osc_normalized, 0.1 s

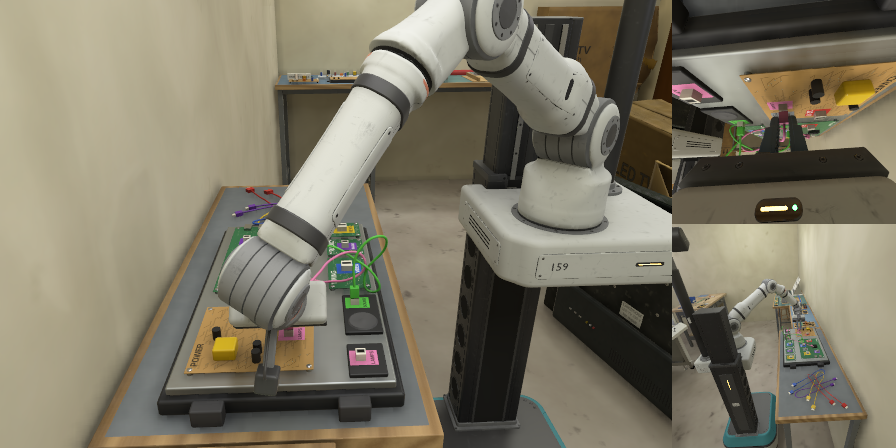R 309 -491 77, -73 3 -68, -2 -100 -2, 13. Base. Camera 873 -448 468, -91 4 -41, 5 100 -1

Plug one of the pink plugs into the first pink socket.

[0.005, -0.001, -0.019, 0.000, 0.000, 0.000, 1.00, 0.000, 0.000, 0.000]
